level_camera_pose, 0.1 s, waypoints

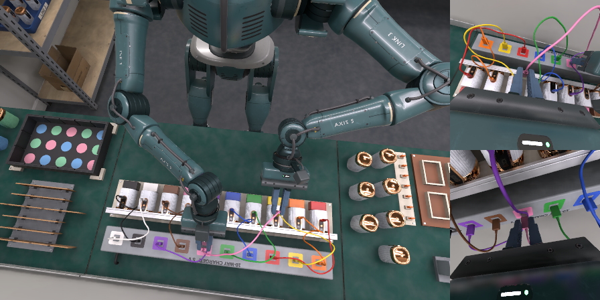R -62 716 -17, -7 80 -60, 99 0 -11, 15. L 135 655 73, -9 62 -78, -99 0 11, 11. Base. Camera 825, -1 94 34, 100 1 0
R484679246493580440599500489015 L534664268491562422401500511011 B500500500

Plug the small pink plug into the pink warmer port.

R484682246493580440599500489000 L534664268492562422400500510000
